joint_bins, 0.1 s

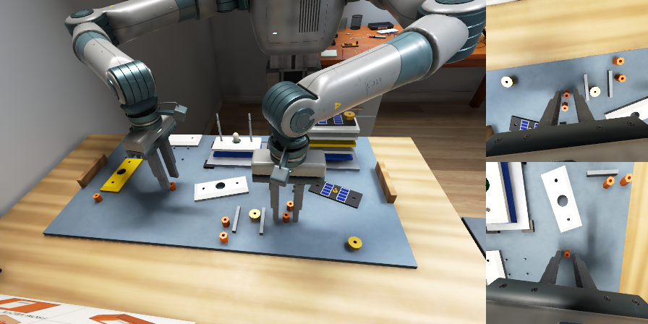R joints 83 50 -92 98 84 -84 -31, 619 -315 910, 0 0 -100, 98 -18 0, 31. L joints 85 7 -97 67 88 -80 61, 696 -15 891, 0 -1 -100, 1 -100 1, 31. Torso joints 735. Base. Camera 1049 -15 1344, -75 -17 -64, -15 98 -9

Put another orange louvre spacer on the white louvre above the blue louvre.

127 128 128 128 127 129 128 62 128 128 128 128 128 128 128 62 128 128 128 128
